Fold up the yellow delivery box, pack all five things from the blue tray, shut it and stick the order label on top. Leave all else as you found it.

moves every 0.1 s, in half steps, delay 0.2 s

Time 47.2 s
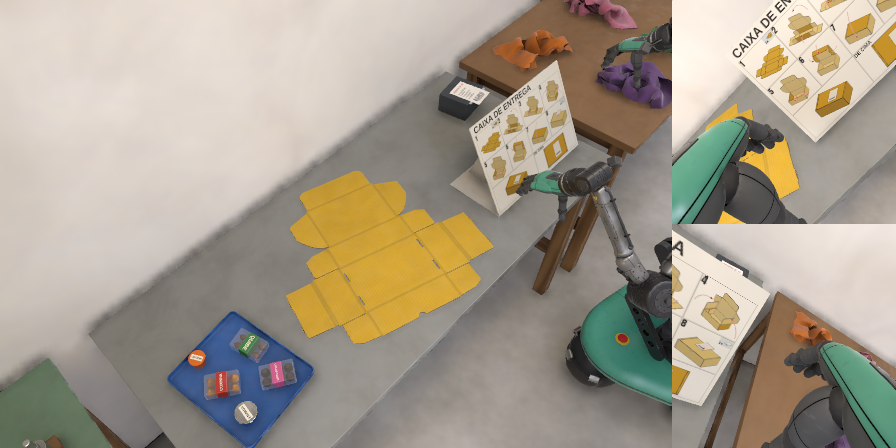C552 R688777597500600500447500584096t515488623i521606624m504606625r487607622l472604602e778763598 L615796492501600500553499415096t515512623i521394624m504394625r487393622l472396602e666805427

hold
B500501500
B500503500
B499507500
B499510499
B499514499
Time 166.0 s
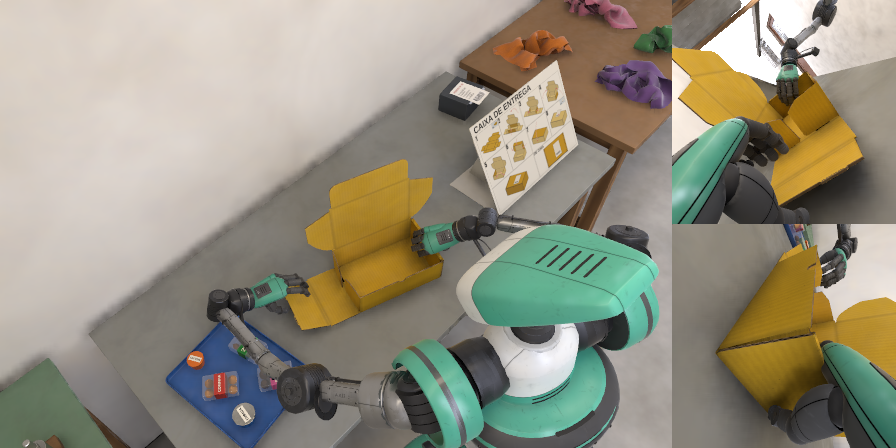C552 R538841491466584543410485459005t516535624i521555624m504557624r488558622l473562609e654796455 L449836447545586524424551460062t515492624i521414625m504414625r487414622l473415610e463796371

hold
L525484514
L550464524e496514471
L552446523499500502500
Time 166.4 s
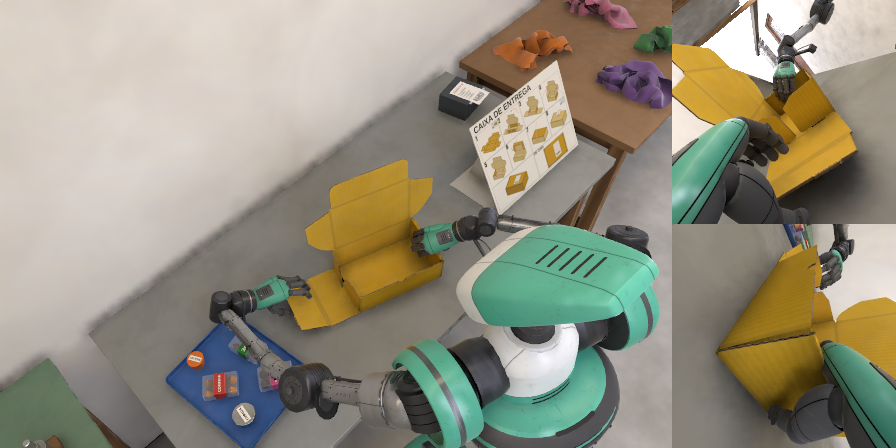C552 R538841491466584543410485459005t516535624i521555624m504557624r488558622l473562609e654796455 L449838447544586523423550460062t515492624i521414625m504414625r487414622l473415610e464796372

L543436518497500503500
L540430518
L541432519499500502500
L546440523499500504500
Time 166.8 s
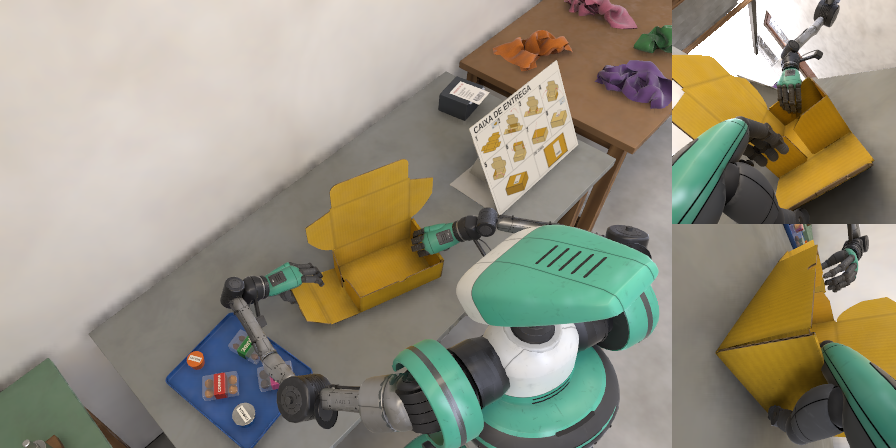C552 R538841491466584543410485459005t516535624i521555624m504557624r488558622l473562609e654797455 L458829451543587523423549460063t515492624i521414625m504414625r487414622l473415610e463797366

L555448528498500506500
L563456530496500507500t501497501
L565464532496500507500
L568476534496500505500t501496501e504496520
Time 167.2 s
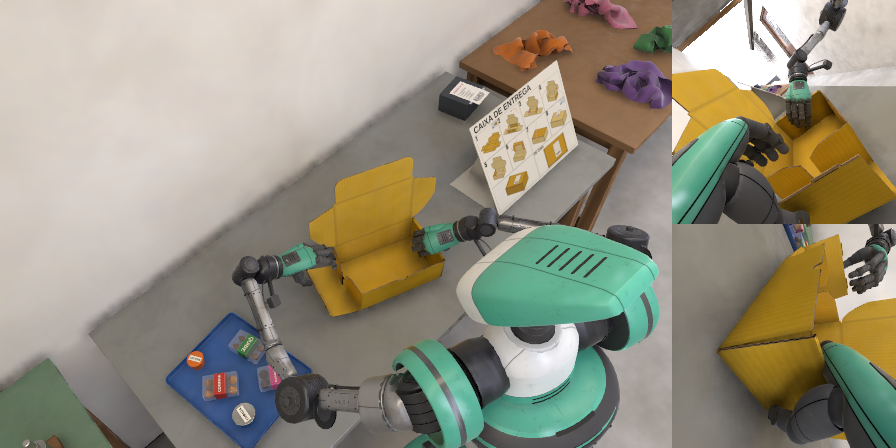C552 R538841491466583543410485458005t516536624i521555624m504557624r488557622l473562609e654796455 L468815456540589521421546459064t514494624i521414625m504414625r487414622l473415610e462796366

L572484535496500505500t501496500
L572492535498500506500t501496500
L572500535499500504500
L572512535499500504500t501497500
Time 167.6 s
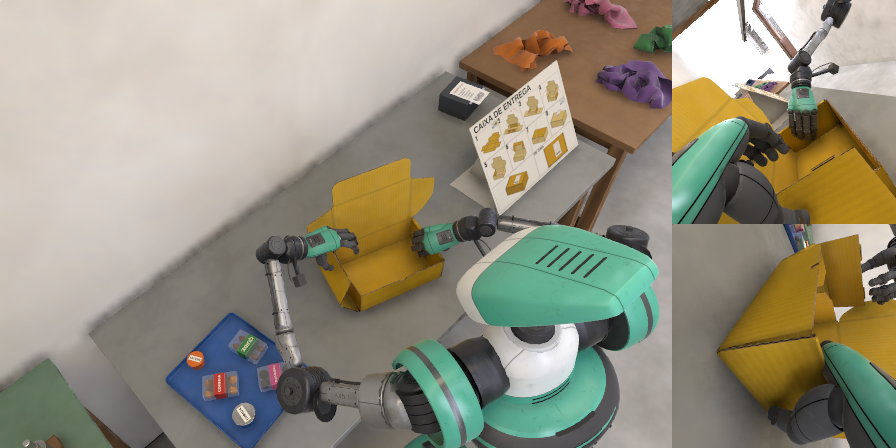C552 R538841491466583544410485459005t516535624i521555624m504557624r488557622l473562609e654796455 L484808464535592518418539458063t515493625i521414625m504414625r487414622l473415610e463796371

L559518529499500504500t501499500r500499500l499498499
L498506496501500496500
L429492460506500487500t501501500i500498500m500499500r500499500l499496499
L395486442509500484500t501502500r500499500
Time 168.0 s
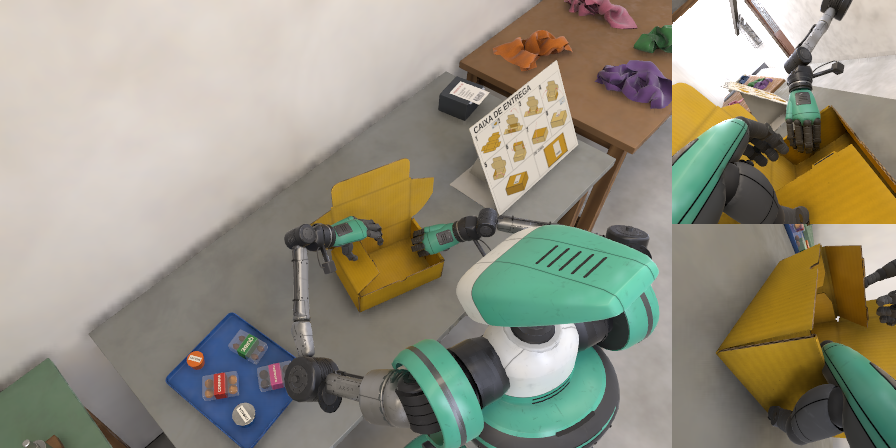C552 R538841491466583544410485459005t516535624i521555624m504557624r488558622l473562609e654797455 L499810471531594516417535457061t515491625i521414625m504414625r487414622l473415610e467797377

L393486441509502484500t500503499m500498500r500498500l499494498
L393490443509502484500t500503499e480486462
L395496445507500485500t499503500i500498500m500497500r500498500l500497499
L393504443506496487500
